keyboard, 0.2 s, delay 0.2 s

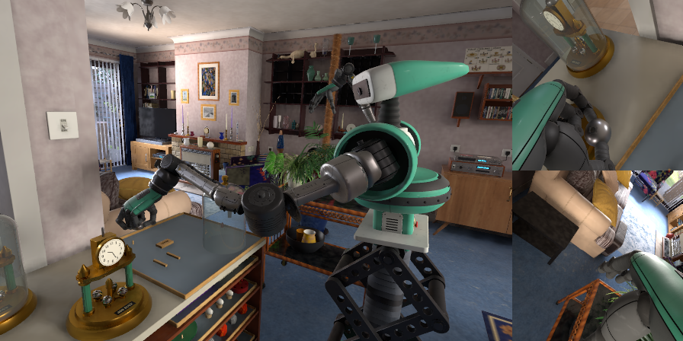R 326 10 1416, 1 100 1, -85 1 52, 96, tips 15 -12 123, 21 106 124, 4 106 125, -13 107 122, -28 104 102. L -338 370 778, -6 99 10, 84 0 55, 16, tips 17 -25 107, 17 -67 108, 6 -45 63, -10 -42 56, -22 -41 51. Base. Camera 1332, 1 22 97, 100 -4 0

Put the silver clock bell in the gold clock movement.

L> a3 r26 s36 q3 x15
